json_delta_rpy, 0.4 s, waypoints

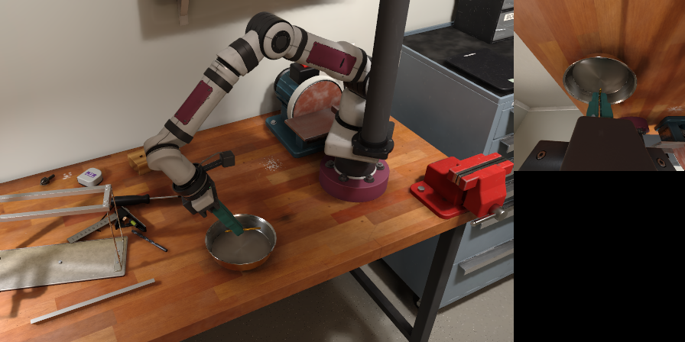R 191 322 72, -45 -26 -85, 50 -86 0, 3. Camera -95 1032 791, 26 -76 -60, -95 -32 -1

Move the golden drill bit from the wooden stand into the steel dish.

{"arm": {"position": {"x": -3.1, "y": -0.1, "z": -19.3}, "rotation": {"roll": 0.1, "pitch": 0.1, "yaw": 0.0}, "grip": 0.00}}
